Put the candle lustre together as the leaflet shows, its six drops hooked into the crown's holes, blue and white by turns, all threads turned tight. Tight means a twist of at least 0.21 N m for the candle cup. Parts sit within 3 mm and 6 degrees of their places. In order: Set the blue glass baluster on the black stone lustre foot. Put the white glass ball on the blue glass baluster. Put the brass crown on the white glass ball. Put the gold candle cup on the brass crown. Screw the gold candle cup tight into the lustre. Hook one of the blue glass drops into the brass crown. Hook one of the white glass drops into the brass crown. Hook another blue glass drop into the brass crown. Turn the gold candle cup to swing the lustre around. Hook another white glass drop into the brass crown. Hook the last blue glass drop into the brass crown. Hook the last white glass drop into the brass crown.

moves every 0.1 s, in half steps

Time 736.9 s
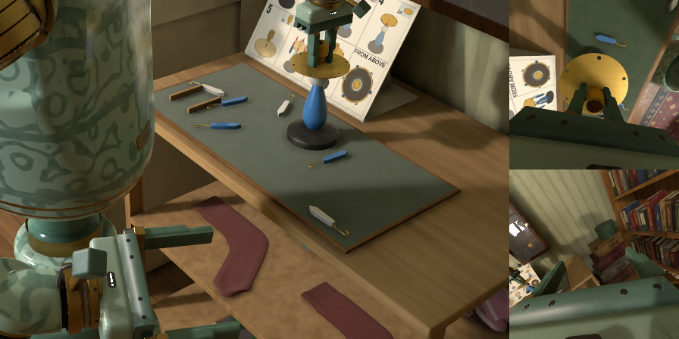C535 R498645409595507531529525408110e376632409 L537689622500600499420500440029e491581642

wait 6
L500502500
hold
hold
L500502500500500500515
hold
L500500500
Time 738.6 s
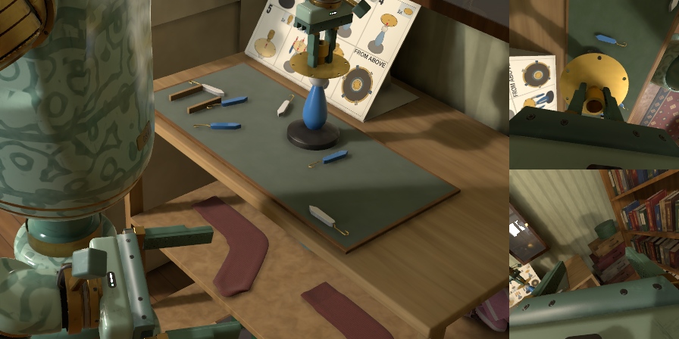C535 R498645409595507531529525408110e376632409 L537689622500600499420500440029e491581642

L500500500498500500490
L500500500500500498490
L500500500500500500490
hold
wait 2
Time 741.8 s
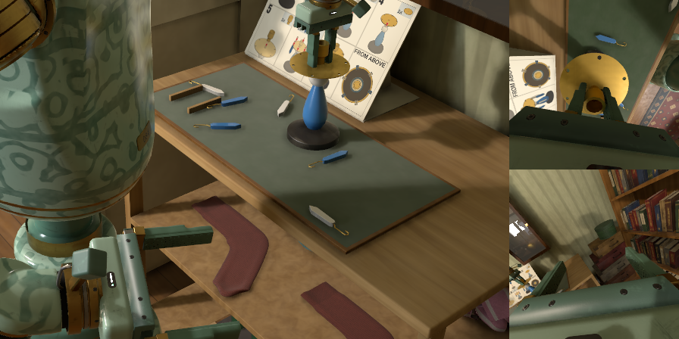C535 R498645409595507531529525408110e376632409 L537689622500600499420500440029e491581642

hold
hold
L500500500
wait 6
L500502500
hold
hold
L500502500500500500515
L500500500
hold
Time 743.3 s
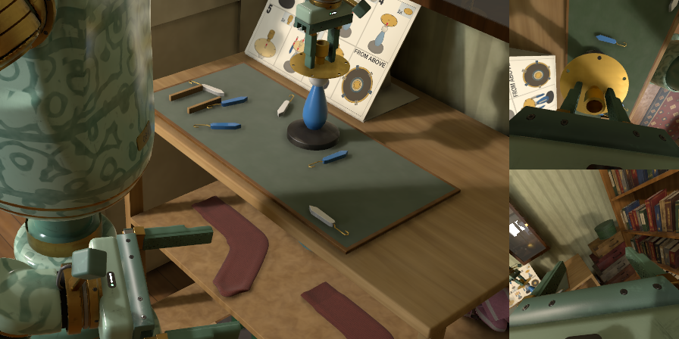C535 R498645409595507531529525408110e376632409 L537689622500600499420500440044e491581642

hold
L500500500500500500460
L500500500500500500460
L500500500500500500470
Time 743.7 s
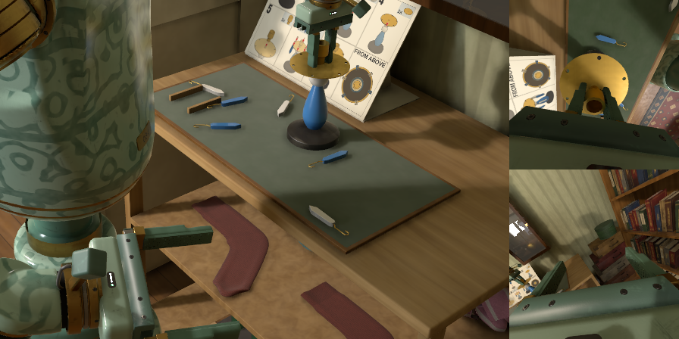C535 R498645409595507531529525408110e376632409 L537689622500600499420500440029e492581642

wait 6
L500502500
hold
hold
L500502500500500500515
hold
L500500500
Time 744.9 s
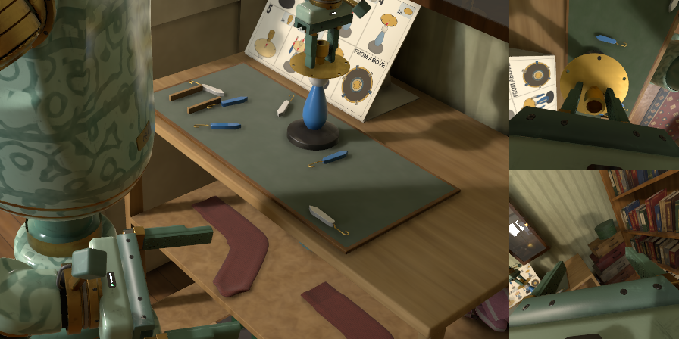C535 R498645409595507531529525408110e376632409 L537689622500600499420500440044e492581642

hold
hold
L498500500498500500460
L498500500498500500460
L500500500500500500471
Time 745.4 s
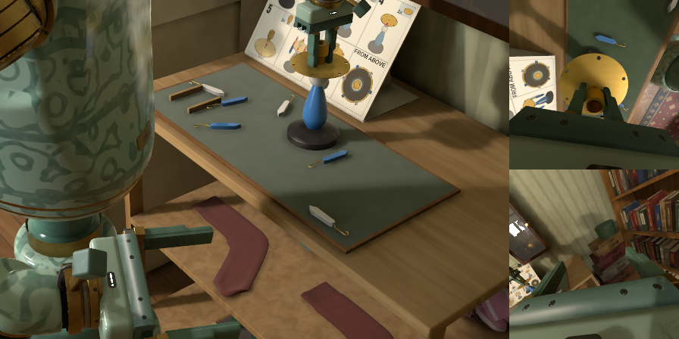C535 R498645409595507531529525408110e376632409 L537689621500600499420499440029e491582642

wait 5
L498502500
hold
hold
L500502500500500500515
hold
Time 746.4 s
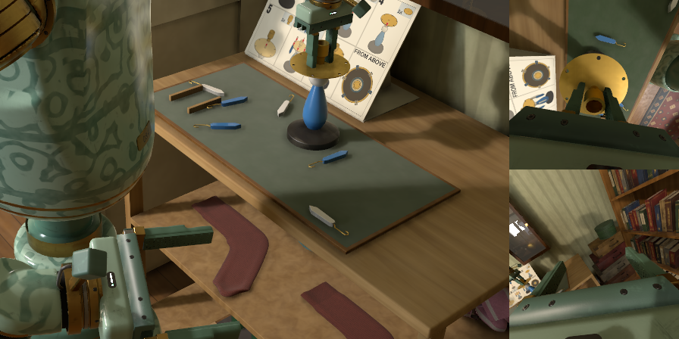C535 R498645409595507531529525408110e376632409 L537689621500600499420499440043e491581642

L500500502
hold
L500500500500500500460
L498500500500500500460
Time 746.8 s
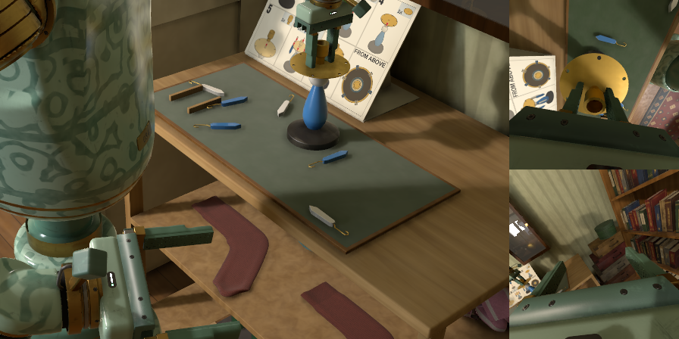C535 R498645409595507531529525408110e376632409 L537689622500600499420499440029e491581642

L500500500500500498471
hold
L500500500500500500500
hold
hold
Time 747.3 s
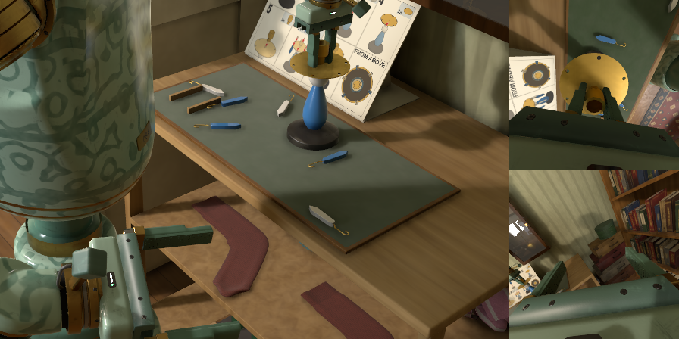C535 R498645409595507531529525408110e376632409 L537689621500600499420500440029e491581642

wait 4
L500502500
hold
hold
L500502500500500500515
hold
L498500500
hold
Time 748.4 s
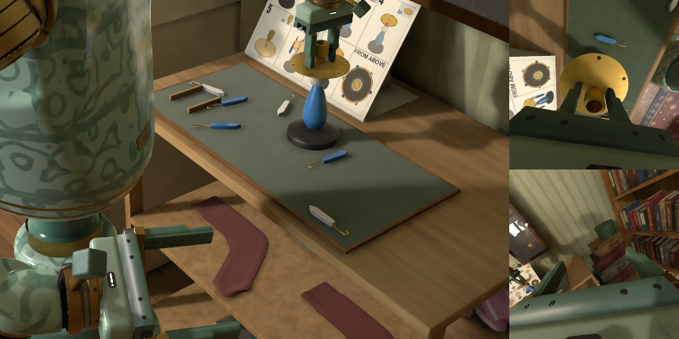C535 R498645409595507531529525408110e376632409 L537689621500600499420500440044e491581642

hold
hold
L500500500500500500460
L500500500500500500460
L500500500500500500465
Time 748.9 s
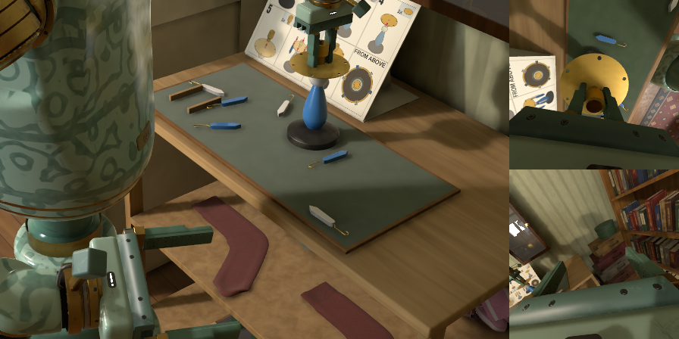C535 R498645409595507531529525408110e376632409 L537689621500600499420500440029e491581642

hold
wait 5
L500502500500500500515
hold
L498500502
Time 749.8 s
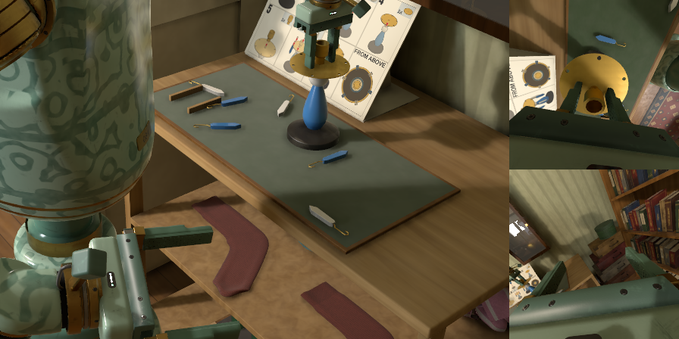C535 R498645409595507531529525408110e376632409 L537689621500600499420500440044e491581642

hold
L500500500500500500460
L500500500500500500460
L500500500500500500471
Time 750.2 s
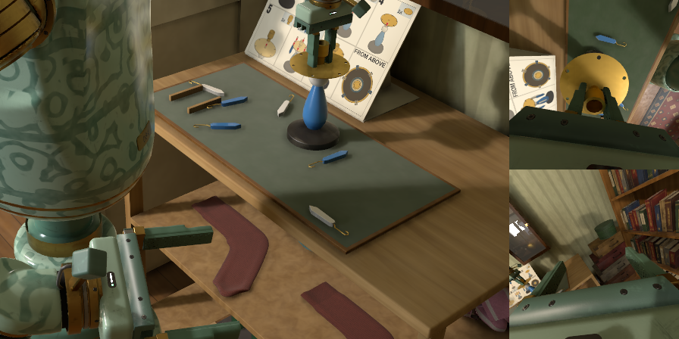C535 R498645409595507531529525408110e376632409 L537689622500600499420500440029e491581642

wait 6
L500502500
hold
hold
L500502500500500500515
hold
L500500500
